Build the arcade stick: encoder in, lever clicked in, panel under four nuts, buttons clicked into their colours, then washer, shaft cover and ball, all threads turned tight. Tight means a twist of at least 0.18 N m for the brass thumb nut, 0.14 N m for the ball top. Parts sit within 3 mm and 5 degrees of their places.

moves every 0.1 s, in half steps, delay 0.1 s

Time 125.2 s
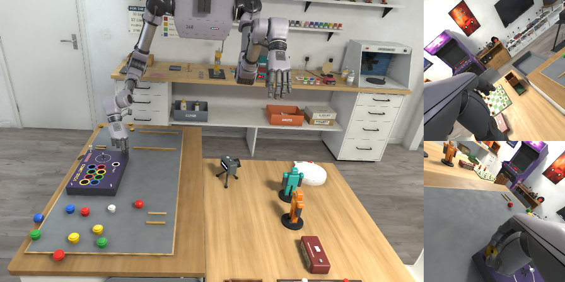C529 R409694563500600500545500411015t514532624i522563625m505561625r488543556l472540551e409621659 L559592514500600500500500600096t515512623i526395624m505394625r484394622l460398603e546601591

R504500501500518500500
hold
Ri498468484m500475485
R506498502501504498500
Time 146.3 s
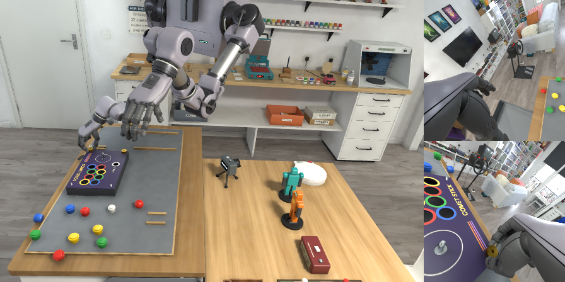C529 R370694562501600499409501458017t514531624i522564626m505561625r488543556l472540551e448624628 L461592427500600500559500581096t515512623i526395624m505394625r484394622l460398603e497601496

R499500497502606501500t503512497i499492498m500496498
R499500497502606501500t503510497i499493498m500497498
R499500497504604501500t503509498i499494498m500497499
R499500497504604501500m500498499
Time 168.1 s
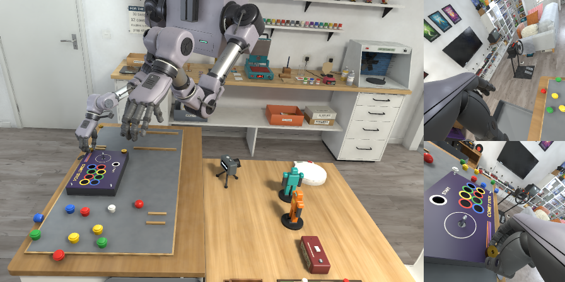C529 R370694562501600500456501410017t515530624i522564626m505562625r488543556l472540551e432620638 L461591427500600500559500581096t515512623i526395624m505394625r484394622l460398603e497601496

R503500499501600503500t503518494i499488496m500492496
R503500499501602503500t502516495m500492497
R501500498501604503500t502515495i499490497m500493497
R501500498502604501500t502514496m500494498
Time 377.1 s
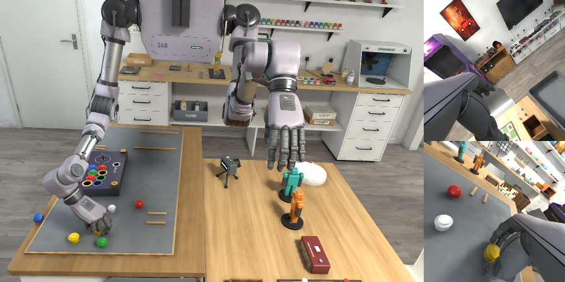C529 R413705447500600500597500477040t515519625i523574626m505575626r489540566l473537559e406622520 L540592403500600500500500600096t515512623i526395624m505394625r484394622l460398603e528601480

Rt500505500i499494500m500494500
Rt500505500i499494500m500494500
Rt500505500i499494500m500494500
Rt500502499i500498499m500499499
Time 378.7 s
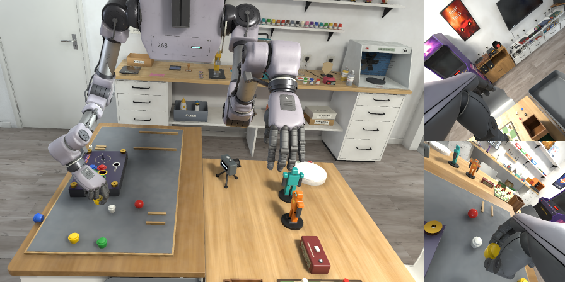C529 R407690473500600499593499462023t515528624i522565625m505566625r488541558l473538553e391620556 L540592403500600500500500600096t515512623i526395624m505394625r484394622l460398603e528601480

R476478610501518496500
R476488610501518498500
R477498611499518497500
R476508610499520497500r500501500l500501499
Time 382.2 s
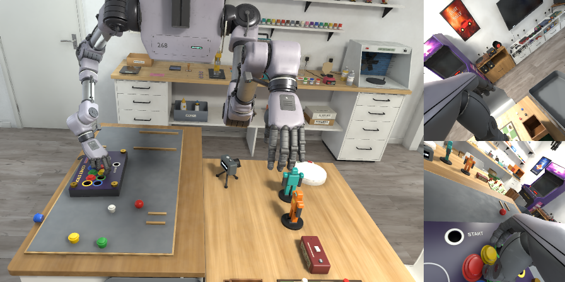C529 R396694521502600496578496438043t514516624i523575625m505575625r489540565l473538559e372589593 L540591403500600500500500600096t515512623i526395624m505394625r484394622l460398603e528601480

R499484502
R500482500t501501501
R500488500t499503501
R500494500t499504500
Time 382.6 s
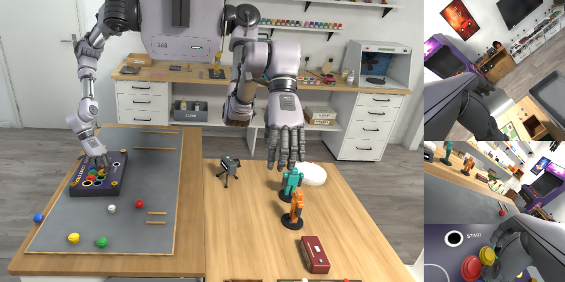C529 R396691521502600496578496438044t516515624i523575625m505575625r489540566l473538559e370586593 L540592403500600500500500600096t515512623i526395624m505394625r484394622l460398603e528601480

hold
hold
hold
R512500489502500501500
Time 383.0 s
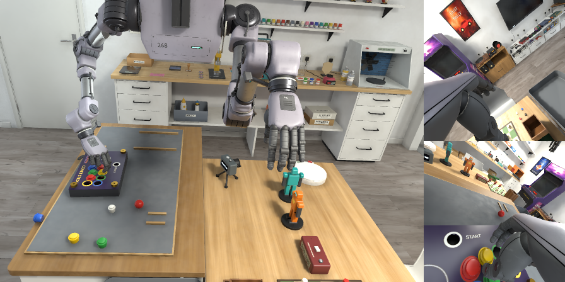C529 R396691522502600496578496438041t515519624i523575625m505575625r489540566l473538559e370586593 L540592403500600500500500600096t515512623i526395624m505394625r484394622l460398603e528601480

R524500479506500502500
R532506475506500502500
R526512479505500504500
R515518488
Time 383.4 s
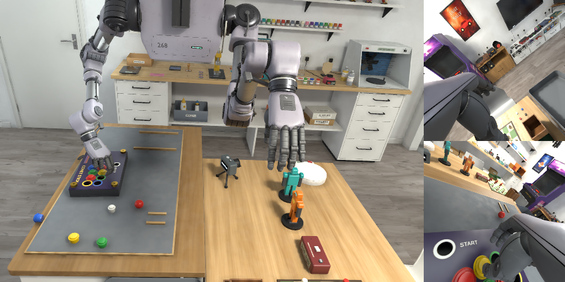C529 R401692517500600500578500438041t515518624i523575625m505575625r489540566l473538559e379594594 L540592403500600500500500600096t515512623i526395624m505394625r484394622l460398603e528601480

R504522495
R500528500
R502532501499500497500t499504501
R503532503t498505501
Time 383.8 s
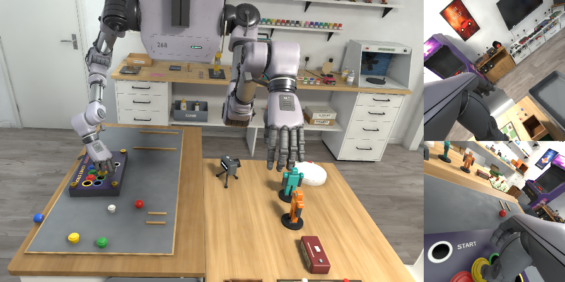C529 R401693516498600502578503437045t517515624i523575625m505575625r489540566l473538559e382596594 L540592403500600500500500600096t515512623i526395624m505394625r484394622l460398603e528601480

Rt497506501
Rt497507501
Rt496507501
R503528503t496507501
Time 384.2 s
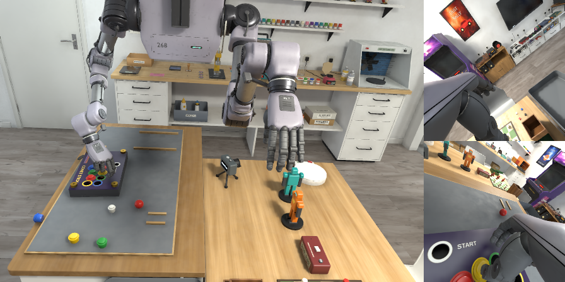C529 R401693516496600503577505437044t517516624i523575625m505575625r489540566l473538559e383597594 L540592403500600500500500600096t515512623i526395624m505394625r484394622l460398603e528601480

R503510503t496507501
R503490497t496508501
R500472464
R494460430496500494500t500501500
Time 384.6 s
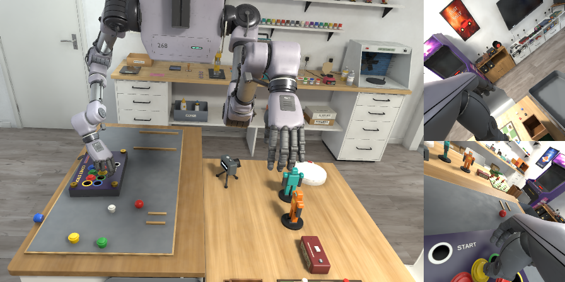C529 R402691516498600502578502437037t513522625i523575625m505575625r489540566l473538559e381596594 L540592403500600500500500600096t515512623i526395624m505394625r484394622l460398603e528602480

R491472408497502497500t502496499
R492490398
R493504394498504499500
R491512396500504500500
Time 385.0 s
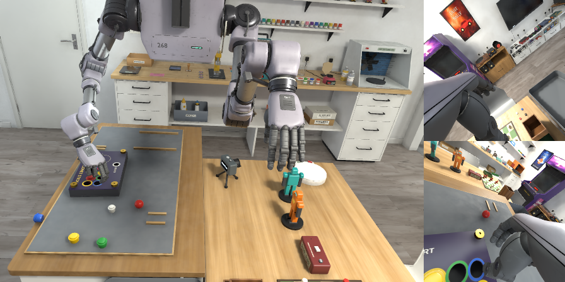C529 R400687493500600500577500436040t515520624i523575625m505575625r489540566l473538559e379605580 L540591403500600500500500600096t515512623i526395624m505394625r484394622l460398603e528601480

R490514398500504500500
R490514398
R492514400500502500500
R491514396499504502500
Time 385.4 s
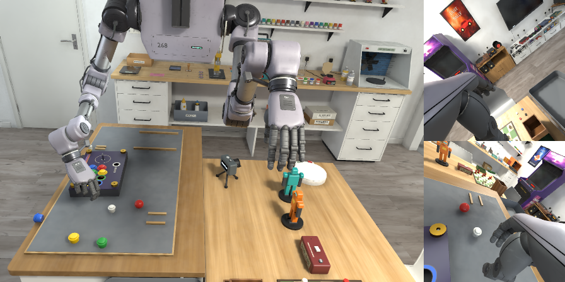C529 R398690470501600501575500434040t515519624i523575625m505575625r489540566l473538559e386616560 L540591403500600500500500600096t515512623i526395624m505394625r484394622l460398603e527601480

R491514396
R493516396500502500500
R490514398500502500500
R491512402499504502500
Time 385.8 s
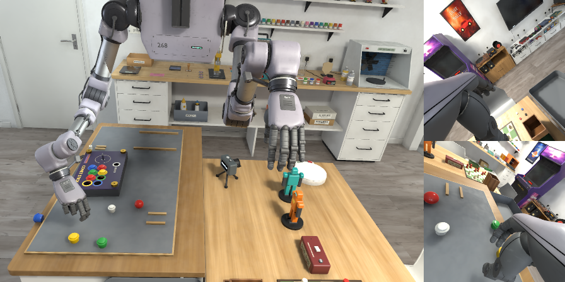C529 R396694447501600501574500433040t515519624i523575625m505575625r489540566l473538559e392621536 L540591403500600500500500600096t515512623i526395624m505394625r484394622l460398603e527601480

R494510424
R497508446
R496504473
R497502491
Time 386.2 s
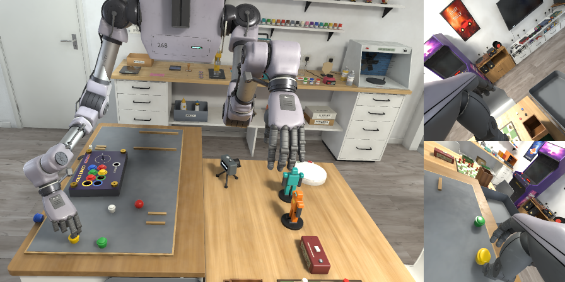C529 R396695435500600501573500432040t515519624i523575625m505575625r489540566l473538559e396620522 L540591403500600500500500600096t515512623i526395624m505394625r484394622l460398603e527601480

hold
hold
hold
R503510503
R506520506
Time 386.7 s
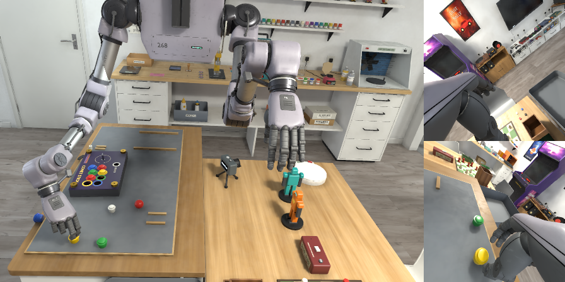C529 R395695435500600500573500432040t515519624i523575625m505575625r489540566l473538559e396620522 L540591403500600500500500600096t515512623i526395624m505394625r484394622l460398603e528601480

R508532509
R506538508
R503534503
R500524500
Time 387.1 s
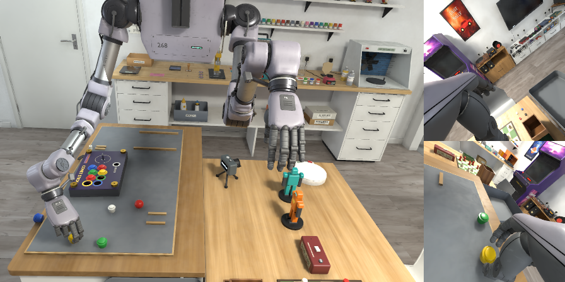C529 R397702436500600501573501432040t515519624i523575625m505575625r489540566l473538559e397621521 L540592403500600500500500600096t515512623i526395624m505394625r484394622l460398603e528601480

R500512500
hold
R500502500
hold
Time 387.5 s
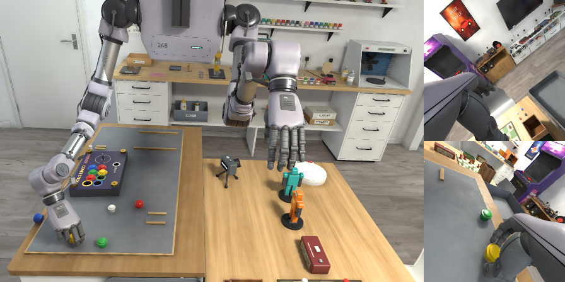C529 R397705437500600500573500432040t515519624i523575625m505575625r489540566l473538559e398621520 L540592403500600500500500600096t515512623i526395624m505394625r484394622l460398603e528601480

hold
Rt500502500i500498500m500498500
R500500500500502500500t500505500i500495500m500495500
Ri499495500m500495500
Rt500504500i499495500m500495500
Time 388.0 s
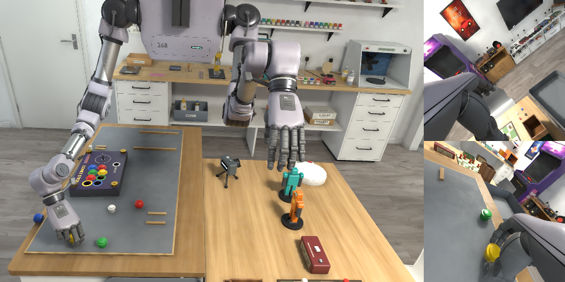C529 R397705436500600500573500431034t515522624i523571625m505572625r489540566l473538559e398621520 L540592403500600500500500600096t515512623i526395624m505394625r484394622l460398603e528601480

Rt500503500i499495500m500495500
Rt500503500i499494500m500495500
Rt500504500i499494500m500495500
Rt500499500i500500499m500497500
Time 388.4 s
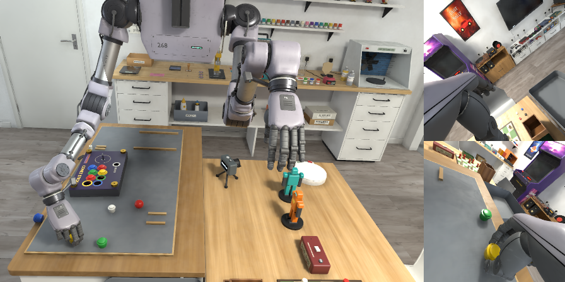C529 R397705436500600500573500431026t515525624i522566626m505566626r489540566l473538559e398621520 L540592403500600500500500600096t515512623i526395624m505394625r484394622l460398603e528601480

Rt501505499i500497499m500498499
R500496500t501511497i500495498m500497498r500500498l500500498
R500480500t501512497i500494499m500496498r500500497
R498464506500498500500r500500497l500500497
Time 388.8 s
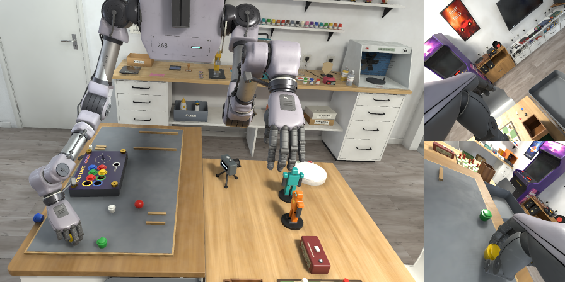C529 R397705436500600500573500431024t515526624i522565625m505565625r489540565l473538559e398621520 L540592403500600500500500600096t515512623i526395624m505394625r484394622l460398603e528601480

R495458534t501510498i500494499m500495498r500500497
R491456564499498497500r500500497l500500498
R487466588499498497500t501512497i499493498m500494498r500500497l500500498
R485474594499496497500r500501497l500500498
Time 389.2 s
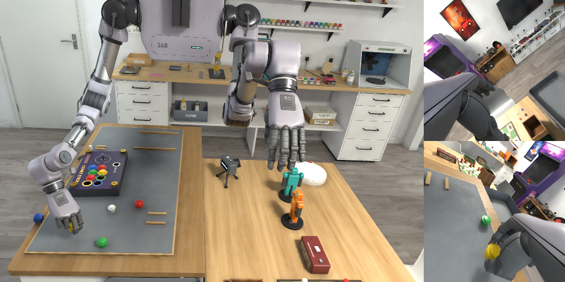C529 R395695446500600500574500432023t515527624i522565626m505565625r489540561l473538555e391621538 L540592403500600500500500600096t515512623i526395624m505394625r484394622l460398603e528601480

R486480599r500501497l500501498
R485480601499496497500l500501498
R486480599
R486480599501496498500r500501499l500501498
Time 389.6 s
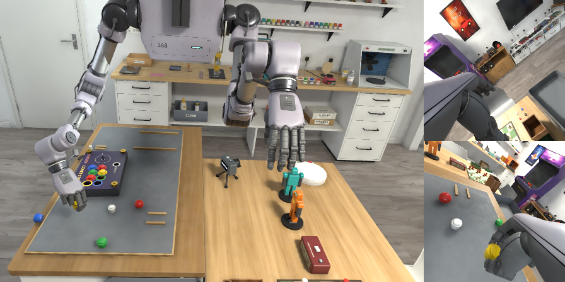C529 R392691464501600499575498434023t515527624i522564625m505564625r488541557l473538553e382616554 L540592403500600500500500600096t515512623i526395624m505394625r484394622l460398603e528601480

R486482599501496498500
R486484597499496497500
R487496595r500501499l500501499
R486510590499498497500
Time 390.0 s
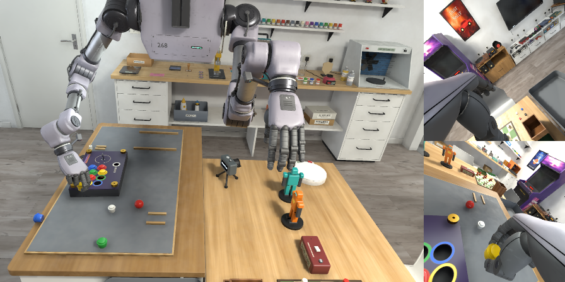C529 R389687485502600498577497436022t515527624i522564625m505564625r488542557l472539551e369602572 L540592403500600500500500600096t515512623i526395624m505394625r484394622l460398603e528601480

R488518572
R493518546500498500500
R499512523
hold
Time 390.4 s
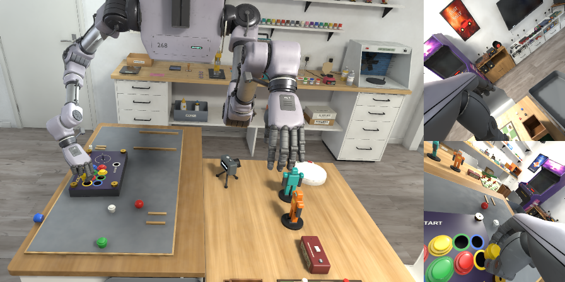C529 R387689501503600497578496437022t515527624i522564625m505564625r488543556l472540550e363592579 L540592403500600500500500600096t515512623i526395624m505394625r484394622l460398603e528601480

hold
hold
R500512500498500499500
R499522502496500501500
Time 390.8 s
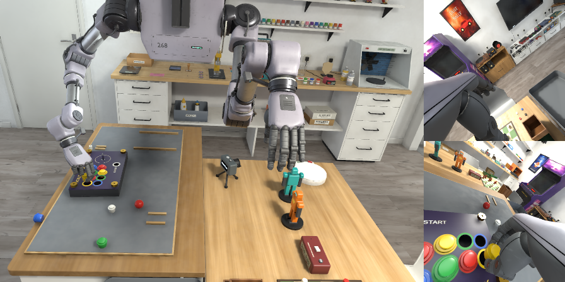C529 R387690502503600497578496437022t515527624i522564625m505564625r488543556l472540550e363592579 L540592403500600500500500600096t515512623i526395624m505394625r484394622l460398603e528601480

R502522501
R500518500
hold
R500504500
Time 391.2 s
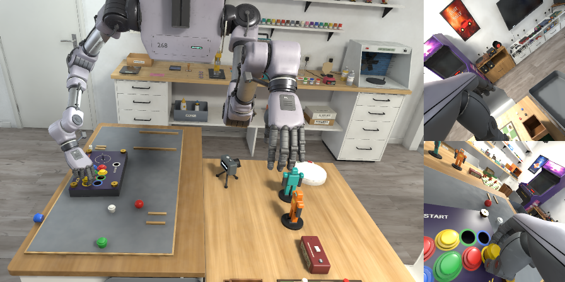C529 R387695502503600496578495437022t515527624i522564625m505564625r488543556l472540550e367595579 L540592403500600500500500600096t515512623i526395624m505394625r484394622l460398603e528601480

hold
R500500500
Rt501509499i500495499m500496499
Rt500503500i500498500m500499500
Rt500499500i500501500m500500499
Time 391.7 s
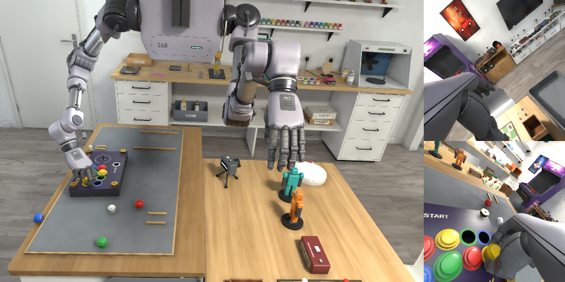C529 R387695502502600496578495437023t515527624i522565626m505565625r488543556l472540550e367596579 L540592403500600500500500600096t515512623i526395624m505394625r484394622l460398603e528601480

Rm500500499
Rt500499500m500501500
Rt500499500i500501500m500501500
Rt500497500i500503500m500503500
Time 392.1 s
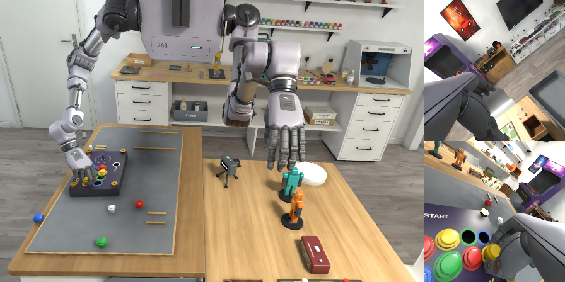C529 R387695502502600496578495437026t514525624i522566626m505567625r488543556l472540550e367596579 L540592403500600500500500600096t515512623i526395624m505394625r484394622l460398603e528601480

Rt500492500i501509500m500509500r500499503l500499503
Rt501490500r500499505l501498505
Rt501490500m500505500r500499505l501497506
Rt501493500i500501500r500499506l500499505
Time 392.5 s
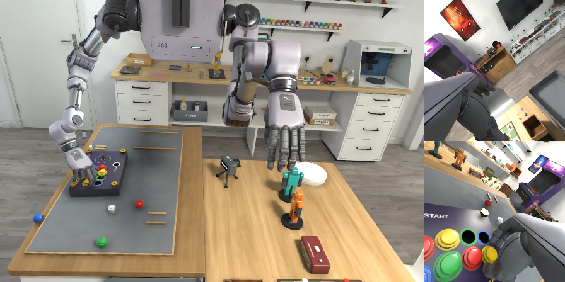C529 R387695502502600496578495437043t515517624i523575626m505575625r488542560l473538555e367596579 L540592403500600500500500600096t515512623i526395624m505394625r484394622l460398603e528601480

Rt500495500r500499505l500500504
R500500500r500499504
R500494500t500499501
R500486500
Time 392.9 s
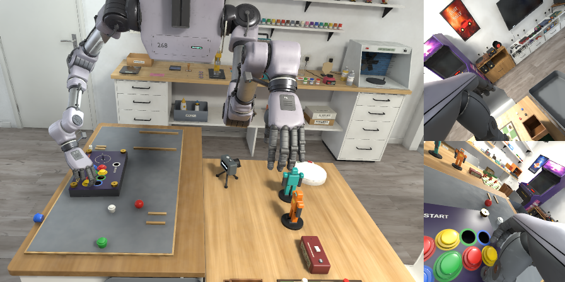C529 R387695502502600496578495437047t515513624i523575626m505575625r489540566l473538559e367596579 L540592403500600500500500600096t515512623i526395624m505394625r484394622l460398603e528601480

R500482500t500504500
R500484500t500506500
R500490500
hold
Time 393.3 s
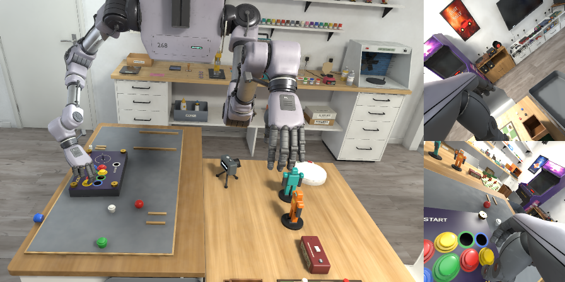C529 R387691502502600496578495437043t515517624i523575626m505575625r489540566l473538559e365593580 L540592403500600500500500600096t515512623i526395624m505394625r484394622l460398603e528601480

R500500500
hold
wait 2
R512500489501500503500
R524500479505500504500
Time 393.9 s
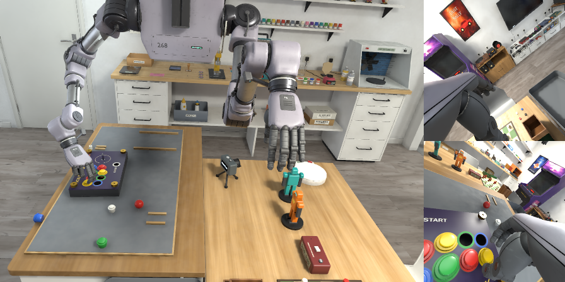C529 R387691502502600496578495437041t515519625i523575626m505575625r489540566l473538559e364592580 L540592403500600500500500600096t515512623i526395624m505394625r484394622l460398603e528601480

R530506474508500503500
R522512478506500502500
R513518487
R505524497
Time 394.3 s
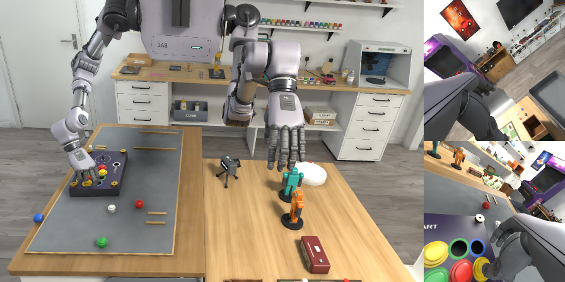C529 R392692497500600500578500437044t516516625i523575626m505575625r489540566l473538559e373601579 L540591403500600500500500600096t515512623i526395624m505394625r484394622l460398603e528601480

R502530501500500500500t499504500
R503534503t498506500
hold
Rt496508500
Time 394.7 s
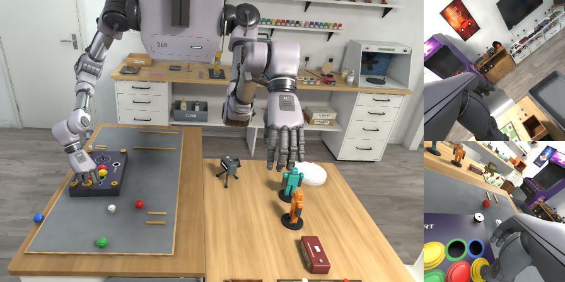C529 R392693496498600502578503437046t518514624i523575626m505575625r489540566l473538559e376603578 L540592403500600500500500600096t515512623i526395624m505394625r484394622l460398603e528601480

Rt496508500
Rt495509500
R503528505t495509500
R503510505t495510501
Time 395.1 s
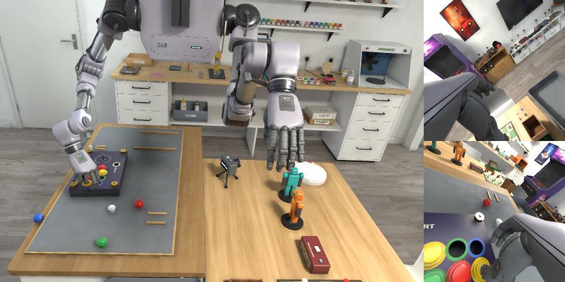C529 R392693497496600503577505437044t517515624i523575626m505575625r489540566l473538559e376604579 L540592403500600500500500600096t515512623i526395624m505394625r484394622l460398603e528601480

R505490497t495510501
R516474465t496509500
R529466432496502494500t500502500
R538480413t503496500
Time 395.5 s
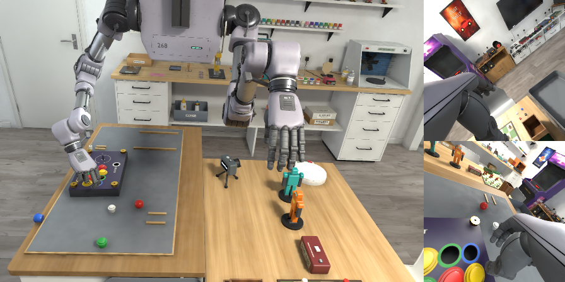C529 R394689492499600501578501437035t512525625i523575626m505575625r489540566l473538559e374603578 L540592403500600500500500600096t515512623i526395624m505394625r484394622l460398603e528601480

R540502408498502499500t503494500
R540510401498504499500
R540512401
R538514407500502500500
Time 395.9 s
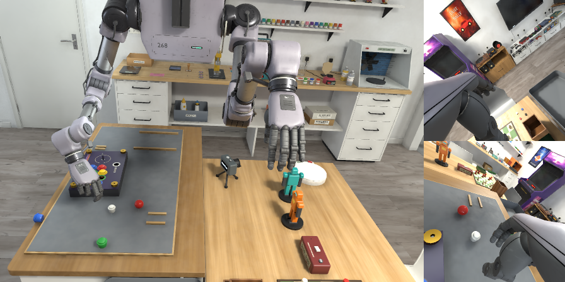C529 R403689472500600500576500435041t515519625i523575626m505575625r489540566l473538559e388616564 L540591403500600500500500600096t515512623i526395624m505394625r484394622l460398603e527601480

R539514403500504500500
R539512403
R538514405499502502500
R540514406499504502500
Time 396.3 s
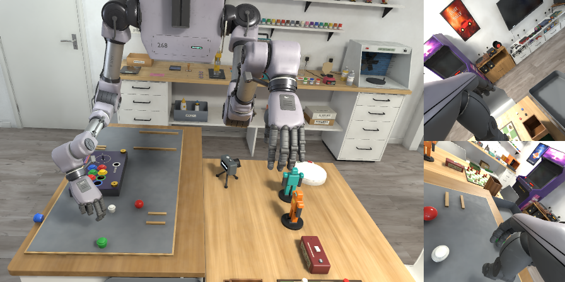C529 R413693448500600500575500433041t515519625i523575626m505575625r489540566l473538559e405625539 L540591403500600500500500600096t515512623i526395624m505394625r484394622l460398603e527601480

R540512408
R531510426
R519506449
R510504476500502500500
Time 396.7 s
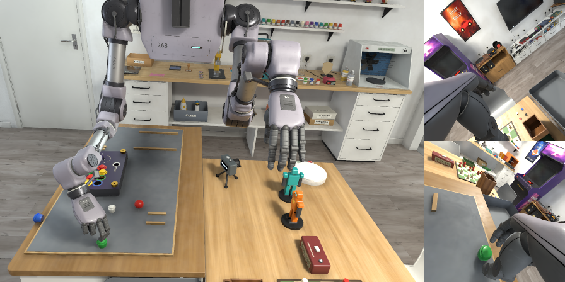C529 R420695432500600501574500432041t515519625i523575626m505575625r489540566l473538559e413624522 L540591403500600500500500600096t515512623i526395624m505394625r484394622l460398603e527601480

R503502491
hold
hold
hold
R503510503
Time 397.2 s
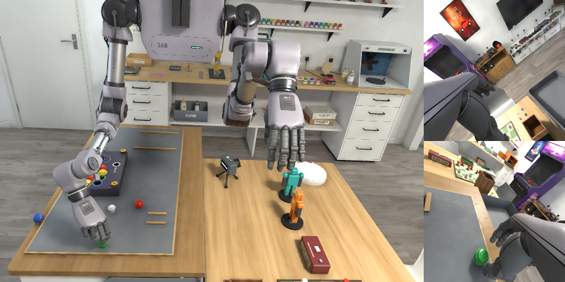C529 R420695431500600501573500432041t515519625i523575626m505575625r489540566l473538559e414624521 L540591403500600500500500600096t515512623i526395624m505394625r484394622l460398603e528601480

R506520506
R506532508
R504538506
R503534503
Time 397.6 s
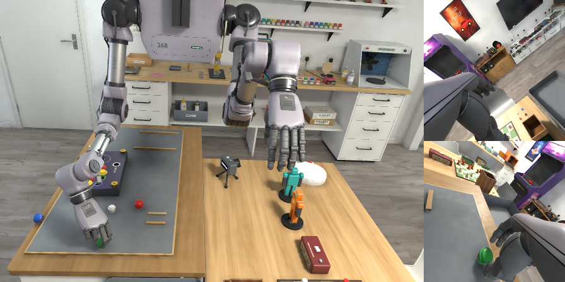C529 R421699432500600501573500432041t515519625i523575626m505575625r489540566l473538559e415624521 L540591403500600500500500600096t515512623i526395624m505394625r484394622l460398603e528601480

R502524501
R500512500
R500504500
hold
